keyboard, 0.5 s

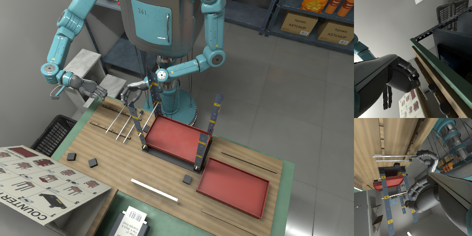R -328 717 526, 73 -14 -67, 60 61 52, 16, tips 15 31 124, 24 62 125, 7 62 125. L -257 886 608, -42 29 -86, 90 2 -43, 6, tips 16 -37 124, 25 -58 125, 5 -57 124. Base. Camera 1785, -1 86 51, 100 1 0

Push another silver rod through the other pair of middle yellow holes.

L> d62 r32 w30 k2 q2 j10 x6
